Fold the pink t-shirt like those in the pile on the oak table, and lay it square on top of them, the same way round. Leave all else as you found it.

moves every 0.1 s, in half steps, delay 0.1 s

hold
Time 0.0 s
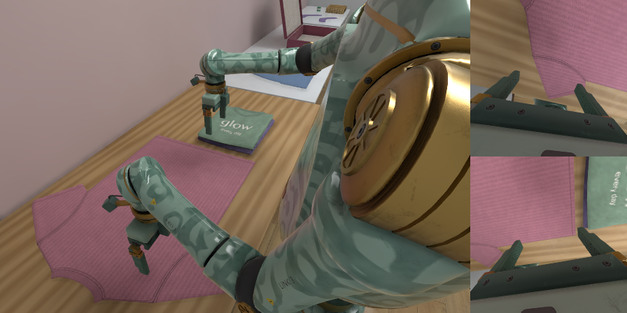C537 R485627462500600501536499593110e558566458 L458643345500600500536500593110e512599299

Le493500493
Le481500479
Le476498473
hold
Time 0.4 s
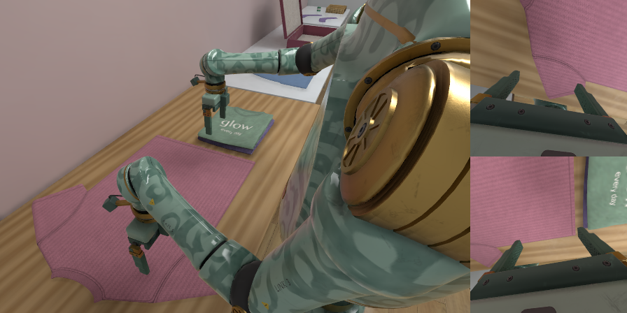C537 R485627462500600501536499593110e558567458 L458643345500600499536501593110e511599297

R501498499 L501498499
hold
hold
hold
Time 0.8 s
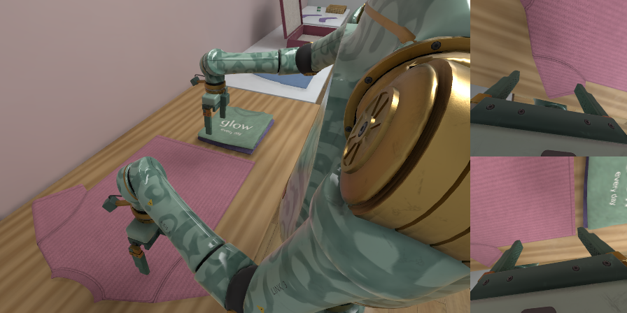C537 R486626462500600501536499593110e558566458 L458643345500600499536500593110e509599295

hold
B500497500
B500490500
B500481500
B500473500
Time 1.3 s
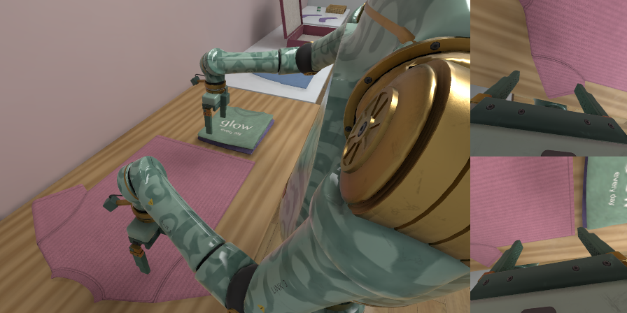C537 R486626463500600501536499593110e559566460 L458643346500600500536500593110e510599297

B500466500
B500461500
B500457500
B500454500
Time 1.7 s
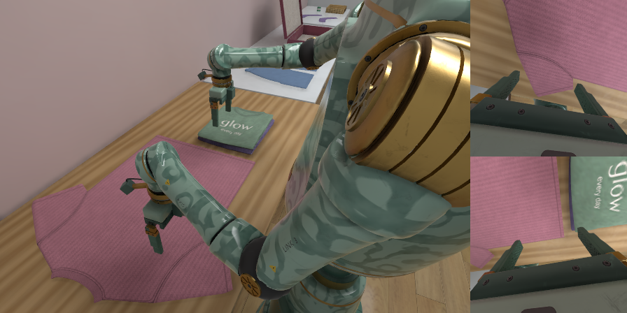C537 R491626477500600501536499593110e564566473 L463643360500600500536500593110e515599310

B500453500
B500454500
B500457500
B500461500
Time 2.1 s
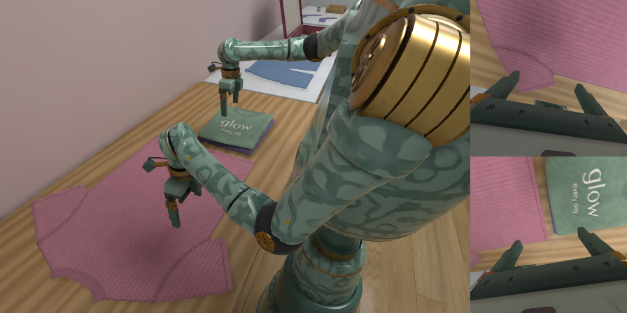C537 R499627496500600501536499593110e571566491 L471643379500600499536501593110e522599329

B500467500
B500474500
B500482500
B500490500
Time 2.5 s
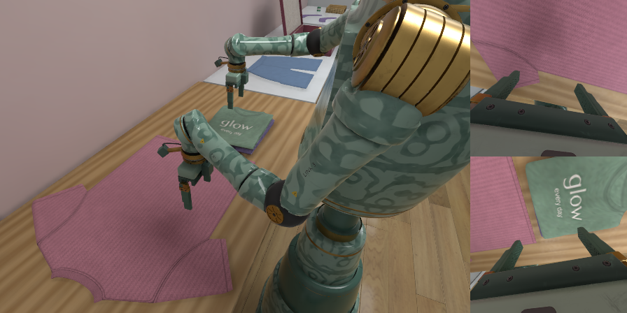C537 R504627510500600501536500593110e576566505 L476643392500600499536501593110e527599343

L499500496
hold
hold
hold
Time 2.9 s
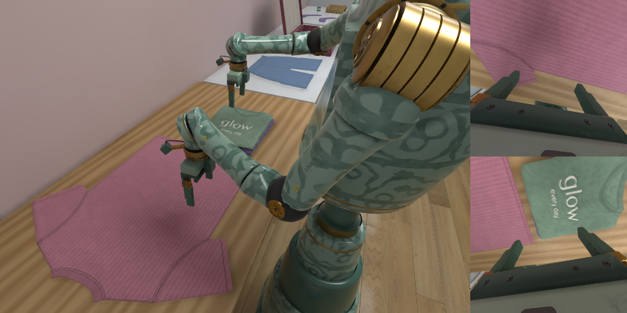C537 R505626512500600501536499593110e577566507 L477643394500600499536500593110e528599345

R501500499500500500494 L503500497500500500494
R504506479501500504500 L507502482501496504500
R508516457503502508490 L514504460503490508485
R512526439506502511500 L522510440502484513500
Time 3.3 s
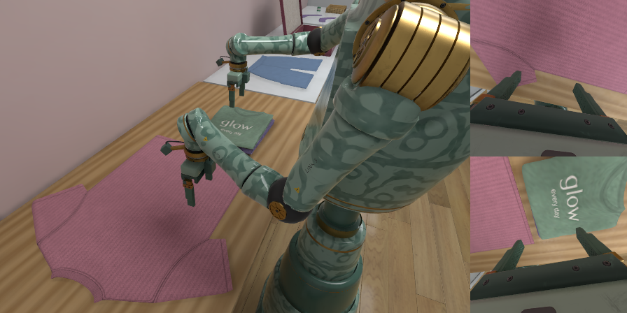C537 R505627510499600501536499593104e578567507 L477643393499600500535501594104e529599343

R515534428506502514490 L524516429502480516490
R516540426504502515500 L526522428503480517500
R516544429504502515489 L524526429503480517490
R515548433504502515500 L523528433503480517500
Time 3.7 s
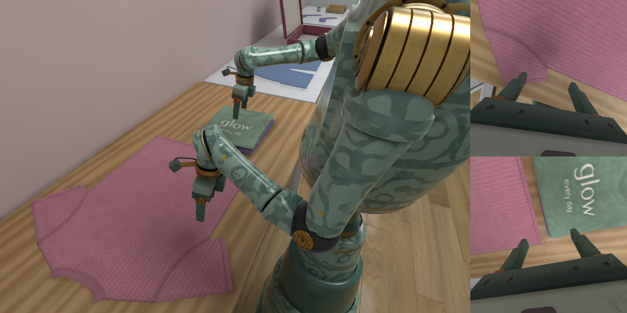C537 R508634496489599505538499593084e585572505 L482646379488599501522502598083e540603328

R515552439506502517490 L522530437503480517489
R515554445506502517500 L520534442503480517500
R515556450507502515494 L520536445503480517494
R515558456506502514500 L519538449502482516500e532482442
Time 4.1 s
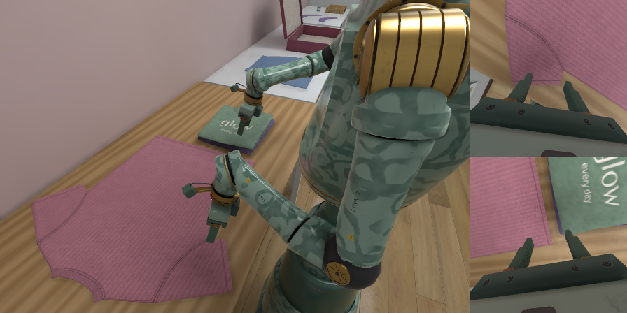C537 R511646482477597510539500592063e591579500 L487653365475597500506501600063e550601312

R514562460506500514496 L518542450502482516496
R514570466506500514500 L516548455500482514500
R514572472506502514497 L515552459499484513500
R512562479506502511500 L512546467499488513500
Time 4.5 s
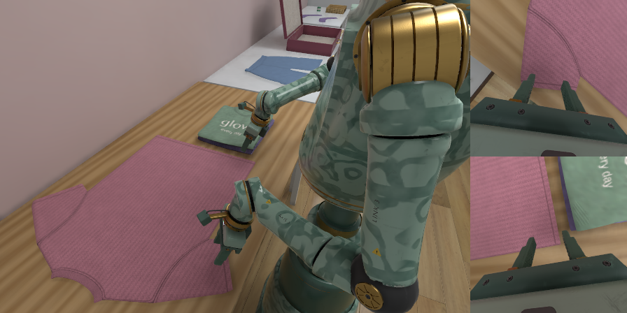C537 R513660473467593514540500592053e595586492 L491662354464593497492500600053e557598302

R510546484503500508500 L510534479499492510500
R504526493 L505520489
R503510500501500501500 L501506496501498501497
L500500500
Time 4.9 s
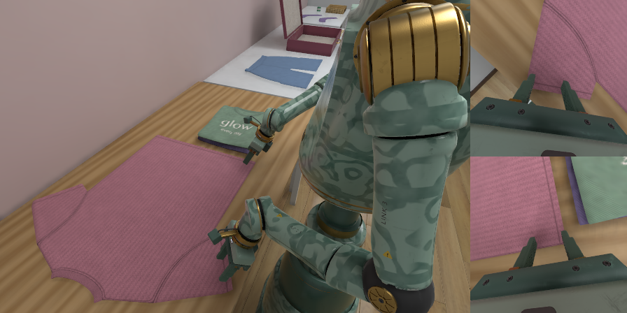C537 R515670470462591517540500592050e597590487 L493670349458591494486500599053e560597300

hold
R500498500
hold
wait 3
R499508499 L500508500
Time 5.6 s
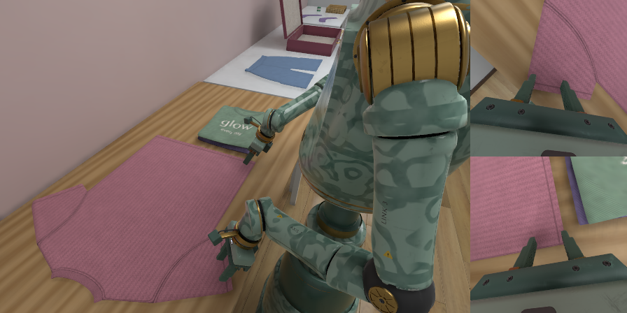C537 R516670470461591517540500591050e597590486 L493670349458591494485500599050e560597300

R497516500 L500516500
R496520499 L500520500497500500500
R499520499 L499520501
R499520499 L499518501
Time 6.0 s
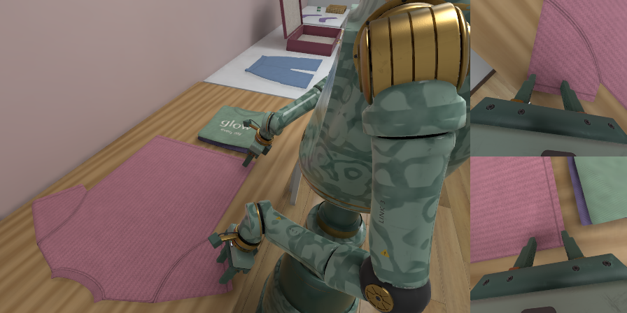C537 R515674470462591517540500591050e596591485 L493674349458591493485501599050e559597301

R497518497 L501518501
R499510499
hold
L500500500
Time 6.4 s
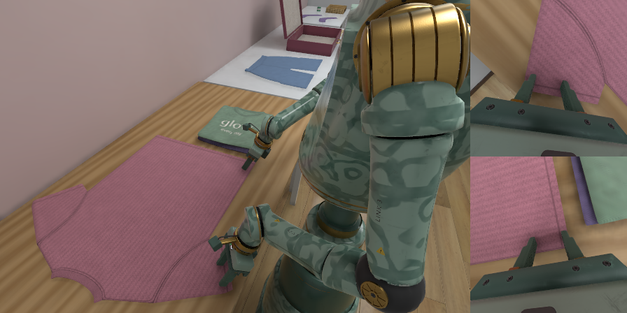C537 R514677469461591517540500592050e595592483 L493677349458591493485501599050e559598303

R500500500 L500500500500498500500
hold
hold
hold
R500502500 L501502499
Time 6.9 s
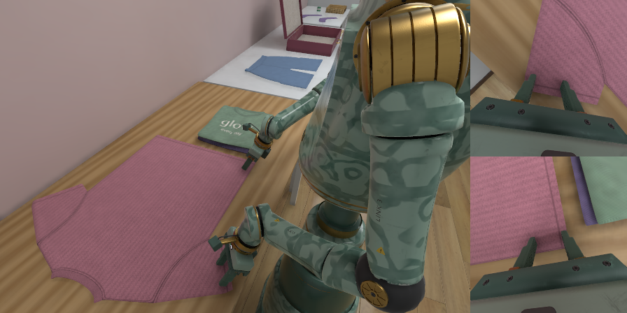C537 R514677469462591517540500591050e595592483 L493677349458591493484501599050e559598303

R500504500 L501504499
R500504500 L500504500
R500504500 L500504500
R500504500 L500506500
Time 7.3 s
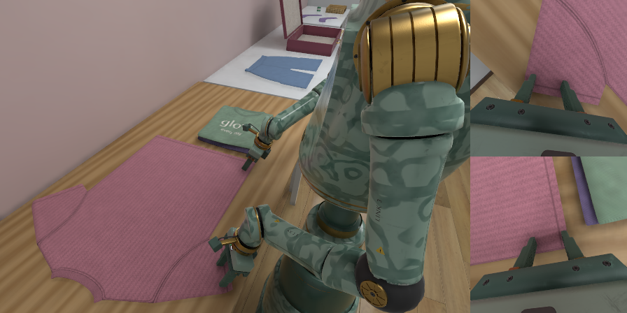C537 R514678470462591517540500591050e595593483 L493678349458591493484501599050e559598303

R500506500 L500506500
L500504500
L500504500
R500504500
L500504500
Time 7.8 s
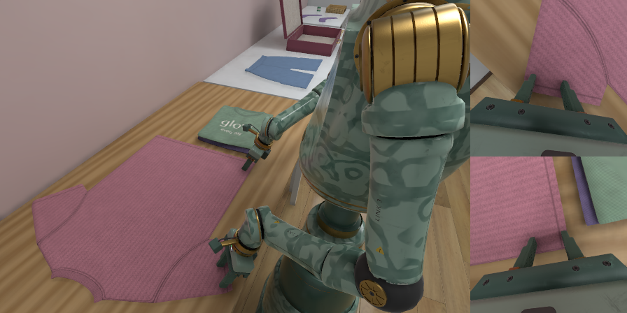C537 R514678470461591517540500592050e595593483 L493678349458590493484501599049e558598303

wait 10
R501504499499500501493 L500504500500500500494
R500506497
R499506496500500500495 L500504500499500499490
R498504493
R497504492499500499494 L500506497500500500492
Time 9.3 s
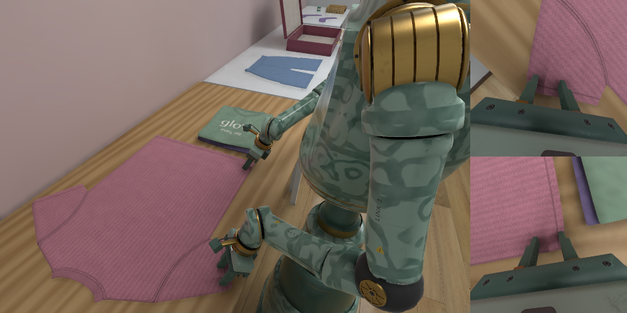C537 R514678469461590518540500592039e595593482 L493678349458590493484501599040e558598304

R497506492
R498506493497500500494 L500504497499500499495
R498504493
R498504493500500500494 L501506499499500499493
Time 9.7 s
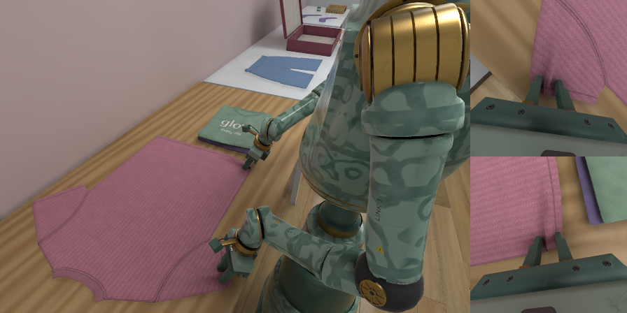C537 R514678468461590517540500592027e594593482 L493678349458590493484500599027e558598304

R498504493
R498506493499500499495 L500504497500500500495
R498506493
R498504493499500499494 L500506497499500499494
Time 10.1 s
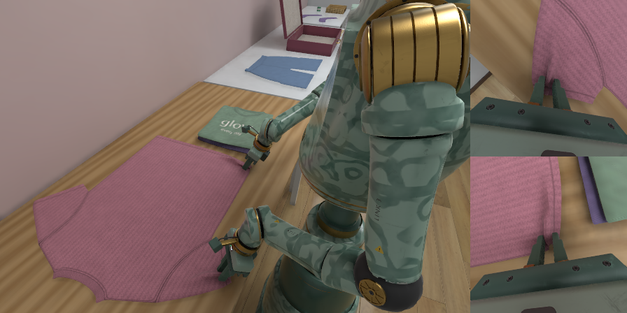C537 R513678467461590517540500591017e594594481 L493678349458590493484500599016e558598304

R498504493
R498504493500500500496 L500504497500500500496
R497504492
R498504493
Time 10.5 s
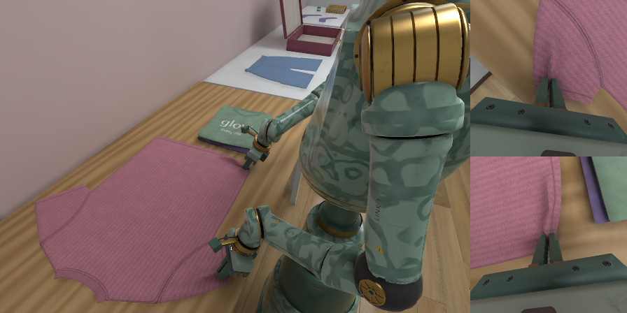C537 R513678466461590517540500591006e593594480 L493678349458590493484500599006e558598304

L501506496499500499500
R500506497
hold
R500504497 L500504497
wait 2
R501504499 L501506496
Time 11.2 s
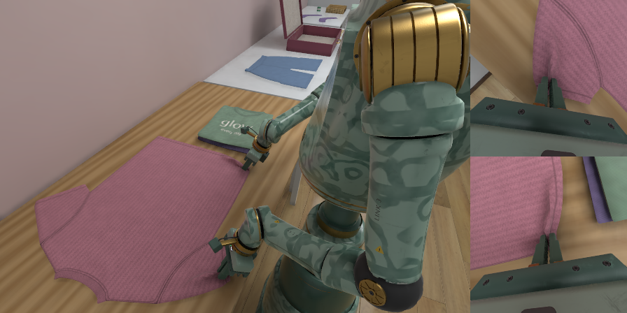C537 R512678465461590517540500591006e593594479 L493678349458590493484500599006e558598304

hold
hold
L501504496
hold
R501506499 L500506497
hold
R501504499
L500504497
hold
hold
R501506499
L500506497
R501504499
hold
L500504497
R501506499
hold
R501504499
L500506497
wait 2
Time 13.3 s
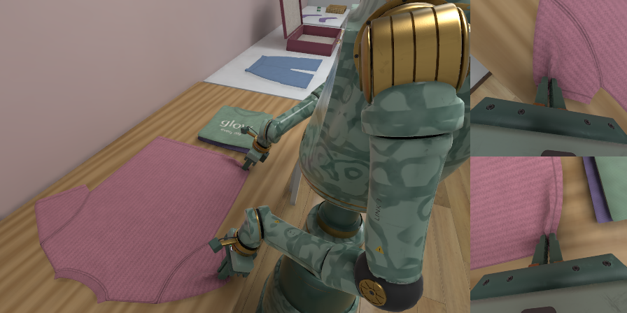C537 R512678465461590517540500591006e593594480 L493678349458590493484500599006e558598304

R501506499 L500504497
hold
hold
R501504499
L500506497
hold
hold
R501506499 L500504497
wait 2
R501504499
L500506497
hold
R501506499
L500504497
hold
R501504499
hold
L500506497
hold
R501506499
L500504497
hold
R501504499
L500506497
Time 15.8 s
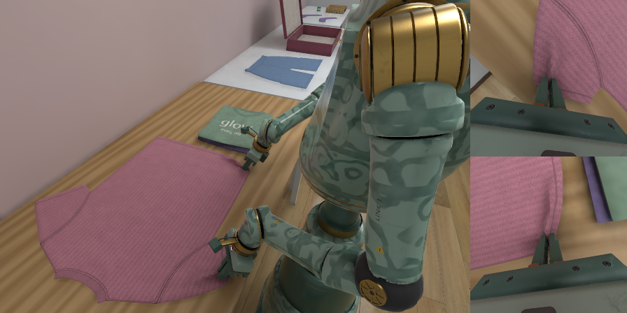C537 R512678465461590517540500591006e593594479 L493678349458590493484500599006e558598304

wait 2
R503500497 L503498497
R507494496499500499500 L507492496501502499500
R507490496499500499495 L507486496
R506488497 L506486497
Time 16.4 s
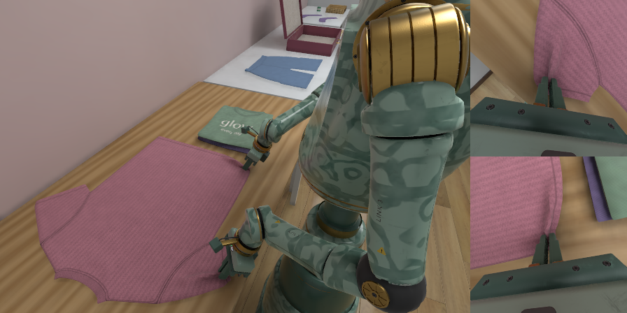C537 R513677465461591517540500591005e594594480 L493677349458591494485500599005e559598303

R504492499 L504492499
hold
hold
hold
L500498500
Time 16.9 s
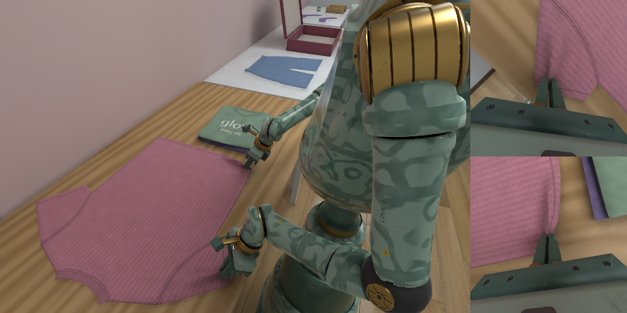C537 R514676464461591517540500591004e595594480 L494676349458591494485500599005e560597302

hold
hold
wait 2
R507496496 L508498497
R515494493 L518496493
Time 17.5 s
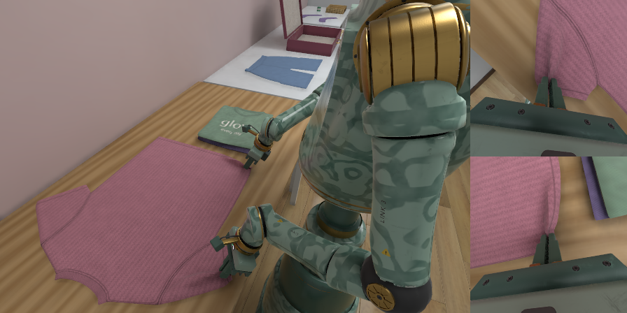C537 R514676464461591517540500591004e595594480 L494676349458591494485500599005e560597302

R525494491500498500500 L527494490500498500500
R532494490 L534494488499498499495
R535492487501498499500 L538492487500498500500
R535492484 L539494485500498500500
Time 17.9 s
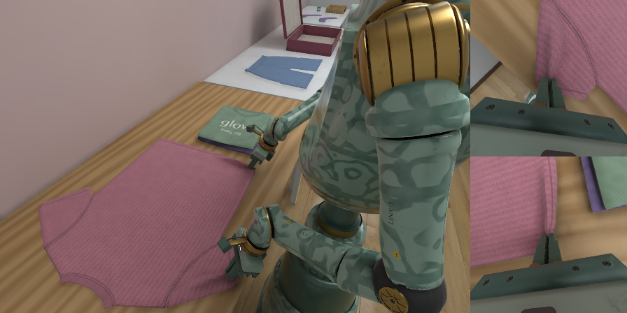C537 R519674462461591516540500592004e599593481 L499675347459591493485500599004e564596300

R535494487 L539496485500498500500e525486483
R535496487500498500500 L539496485e522486483
R537498485 L541496487500498500500e525486483
R537498485 L539498485e525484486
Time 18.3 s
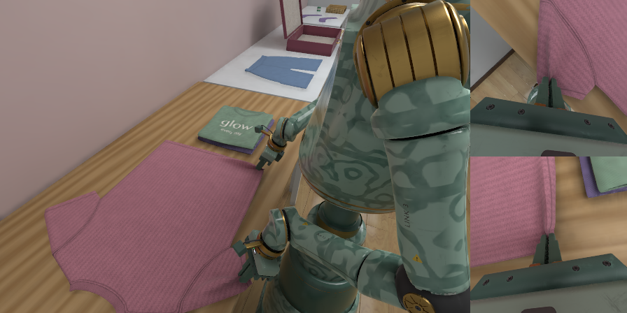C537 R526673459462591516538500592004e605593481 L508673344459591493483500599004e570593296

R535498487 L539498485e525484486
R535498487500498500500 L541498484e525482486
R535498487 L541498484e524482487
R537500485 L539498485500498500500e522482488
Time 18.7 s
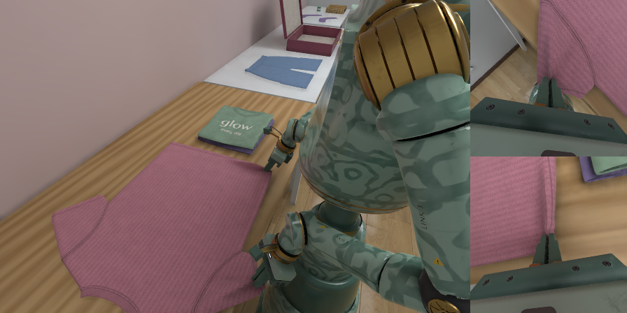C537 R534673456461591516538500593004e611592481 L517673341459591493483500598004e576589293

R537500485500498500500 L539500485e522484488
R535498487 L539500485e522482488
R534498485 L539500485e521482490
R532500487 L537500485e518484490
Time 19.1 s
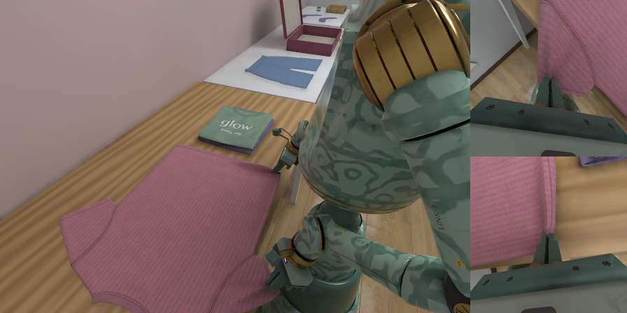C537 R542672453461591515537500593004e617590481 L525673338459591493482500598004e581585290

R527500490 L528500488e515486493
R520500494501498499500 L523498491e511490494
R510500496 Le506494497
R504500499500500500500 L503500497500498500500
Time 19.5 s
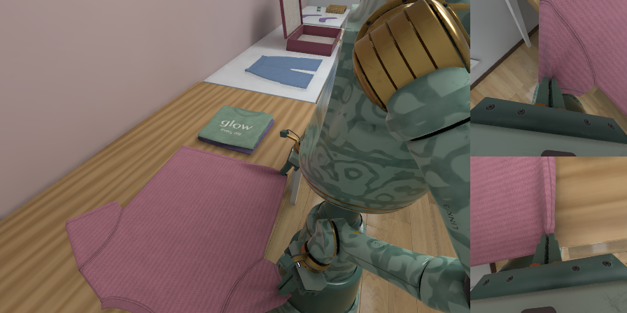C537 R548672451461591515536500593004e620589481 L532673335459591493482500598004e584582288

R500500500 L500500500
hold
hold
hold
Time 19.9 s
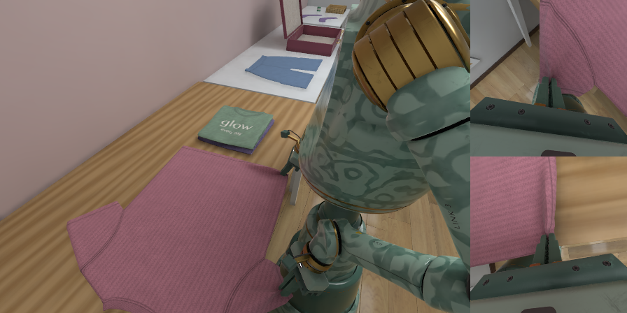C537 R548673451461591515536500593004e621589481 L532673335459591492481500598004e585582288

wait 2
R500496500499500499500 L497490500499502499500
R499492501499500496500 L496480501499506496500
R497490503498500493500 L494472503500508494500
R496488501497500492500 L492466503501508493500
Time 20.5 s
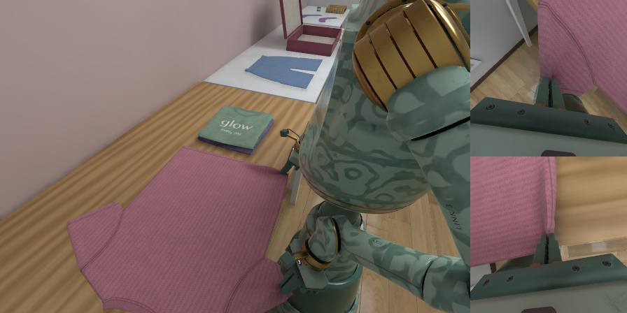C537 R548672451463592515536500593004e620589481 L532670335460592493484501599004e585581287

R496486501497500492500 L490462504501510493500
R494484503496500490500 L487460507500512492500e477494478
R492482503496500487500 L480456509501512490500
R490482504496500487500 L476454510500512489500
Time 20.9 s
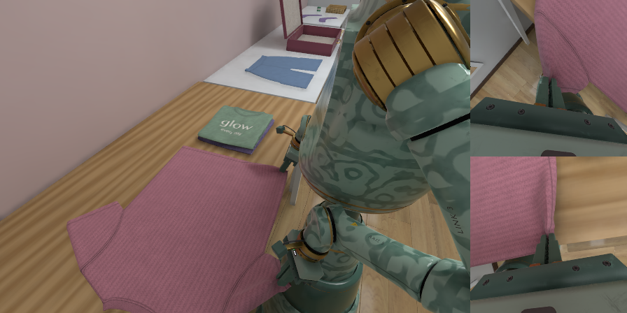C537 R547668451470595512536500593004e619588483 L529661337466594497492501600004e582579283

R487482504496500487500 L472456512500512489500
R489482506494500486500e475500514 L470458513500514489500
R486482506494500486500 L466460515500514489500
R486484506494500486500 L463462515500514489500
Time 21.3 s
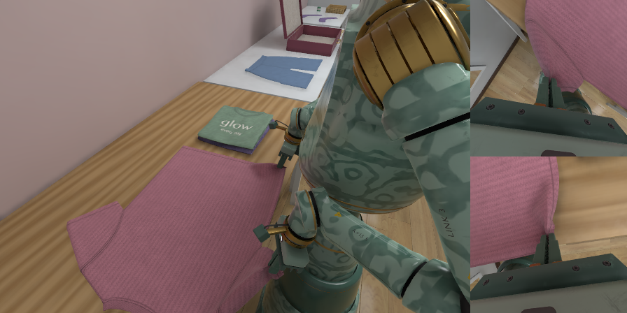C537 R544664452479597508536500593004e614588485 L523652339474596500502501600004e576580280

R483486506496500487500 L462464516500514489500
R483486506496500487500 L461466518500514489500e455524515
R483486506496500487500 L458470518498512490500e452528520
R482488507496500487500 L455472518498512490500
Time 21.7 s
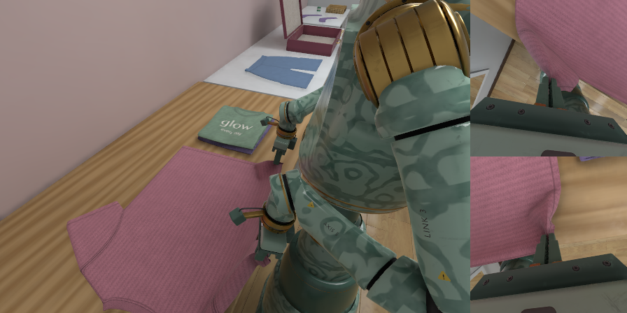C537 R541661454489599505536500593004e609589486 L515644343482598502512500599004e568585282

R480490509496500487500 L455476518497512489500
R480492509496500487500 L456480519497512489500
R480492506494500489500 L455484520498512490500
R479492507494500489500 L452484520498514490500
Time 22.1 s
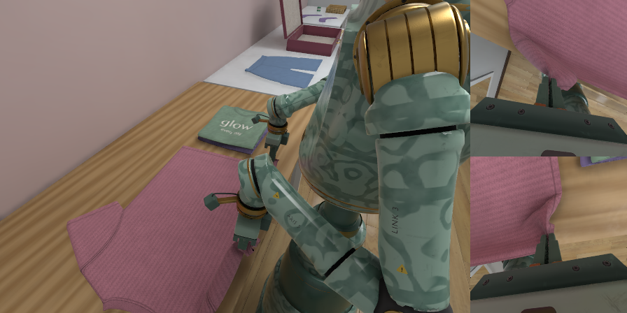C537 R537659455498600501536500593004e602590486 L505639347490599501521501598004e557592289

R480494509496500487500 L451486519497514489500
R480494509496500487500 L451490519497512489500
R479496507496500487500 L451494519497512492500
R479498510496500487500 L451496519497512492500
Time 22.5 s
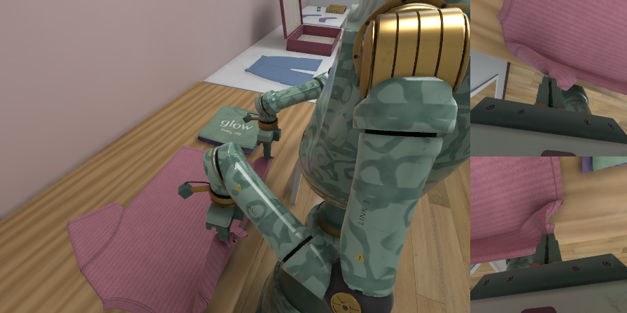C537 R532658457507600497536500593004e595591486 L494637351498600500530500595004e543596297

R479500507496500487500 L449500521497512492500
R479500507494500489500 L449502521497512492500
R477500509494500489500 L451504519497512492500
R479502510497500489500 L454504519497514492500
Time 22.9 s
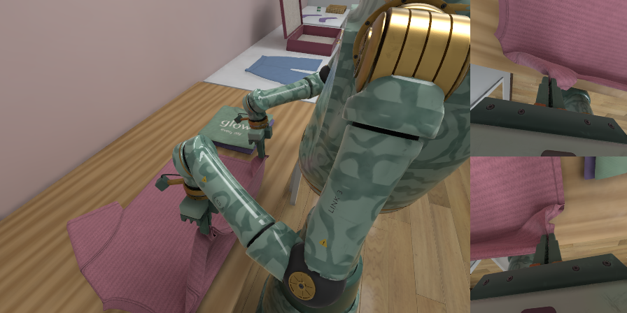C537 R527658459516598493536500593004e587591485 L483637355505600497539500592004e530596304

R480502509497500489500 L454506519496514490500e454496544
R482502507496500487500 L454510519494512492500
R482504507494500489500 L455514518496512493500
R483506506496500490500 L458514515496512493500
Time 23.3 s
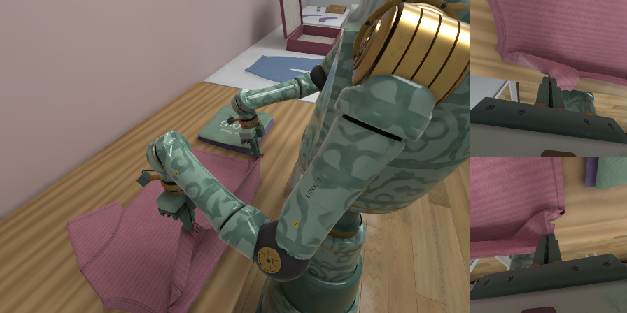C537 R523659461525596490537500593004e579591483 L473639359512599493548500588004e519595313

R486506506497500492500 L465514513497510494500
R487504504497498492500 L472514512497508497500
R490504504498500493500 L477514509497506497500
R494504503499500496500 L483510506497506497500
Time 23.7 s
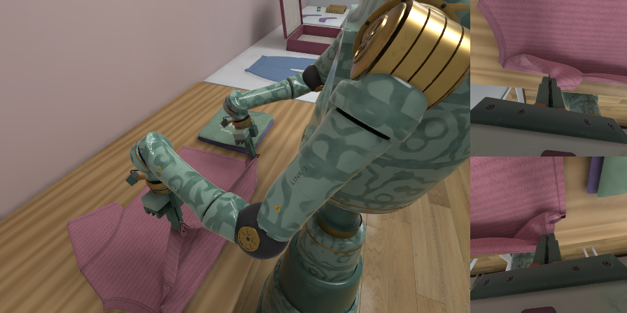C537 R520660462532594487536500593004e572590481 L465643362516598489554500584004e512593321

L490504504
R499498499
hold
L501500499
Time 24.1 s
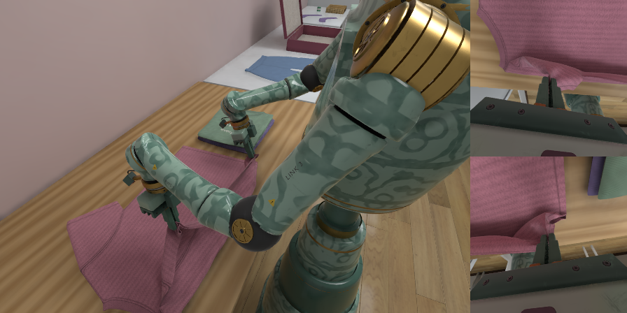C537 R519661462533593487536500593004e570590480 L463644363517598488555500583004e510591324

R500500500
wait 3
L500498500
hold
Re500508506 L500498500e499512501
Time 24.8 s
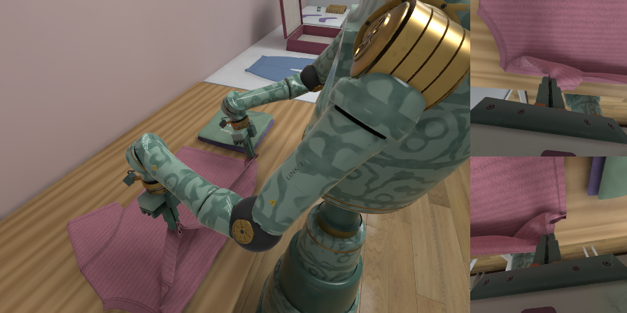C537 R519661462533593487536500593004e570590480 L463644363517598488555500583004e510592324

R500498500e500514508 Le500518500
Re502518510 Le497520497
Re500518511 Le493520496
Re500522514 Le491522494
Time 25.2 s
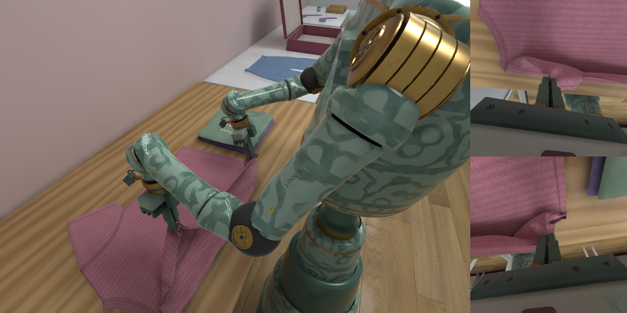C537 R519661462533594487536500593004e570592482 L463644363517598488555500583004e510595323

R501498501e500522514 Le489524492
Re500524517 Le484524487
Re497526520 L501498499e477522481
Re496526521 L500498500e470518476
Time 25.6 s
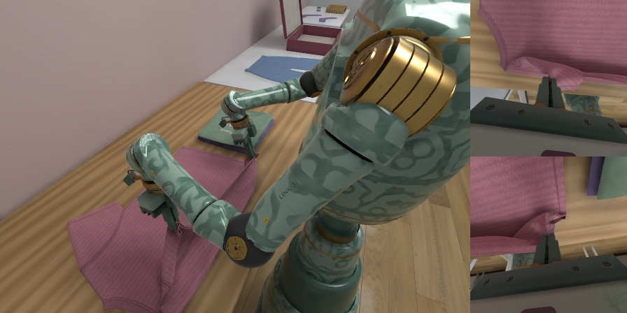C537 R519661462533594487536500593004e571597485 L463644363517598488555501583004e507600322

Re495526523 Le466512472
Re492524523 Le464510471
Re492522523 L501498499e464508471
R501498499e490522524 Le464506474
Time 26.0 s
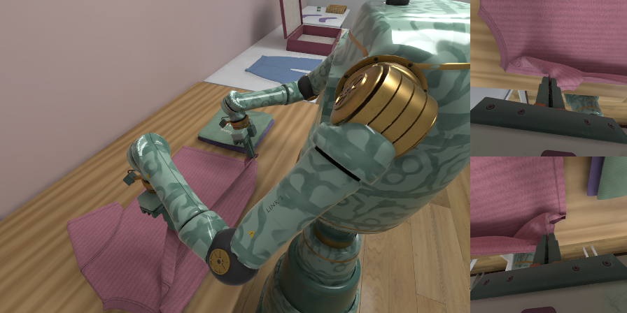C537 R519661462533594487536500593004e570603490 L463644363516598488555501583004e501603316

Re489520526 Le463504475
Re488520524 Le464504476
R500500500500500497500e488520524 Le467504479
R500500500e488518524 Le467504482
